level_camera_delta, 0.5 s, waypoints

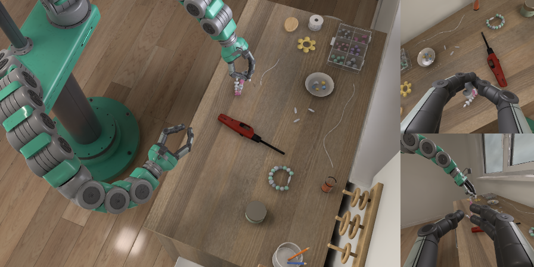R -97 1174 571, 58 5 81, 81 11 -58, 10, tips 0 -14 145, 12 12 147, -12 12 147. L 114 1222 808, 45 85 -29, -78 21 -59, 1, tips 0 16 145, 12 8 141, -12 -10 148. Camera 1420, -4 90 43, 100 4 0

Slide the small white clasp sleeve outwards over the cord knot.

R578494591497488495501t500500500i500500500m500500500 L487434556515535509499t500484493i500502499m500525488
